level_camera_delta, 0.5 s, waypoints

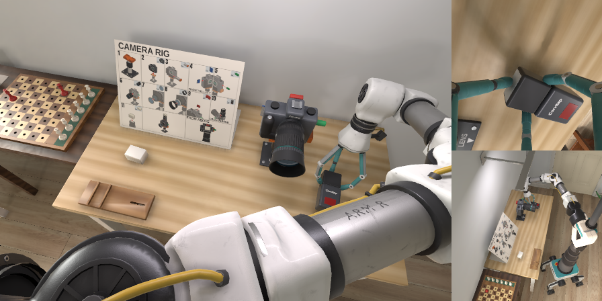R 344 708 336, -9 95 -29, -30 -30 -90, 53, tips 0 -30 197, 30 17 199, -30 17 199. Base. Camera 767, 2 85 53, 100 -2 0

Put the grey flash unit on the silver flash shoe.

R467317530557498483485t500535488i448473476m551474477 B500500500
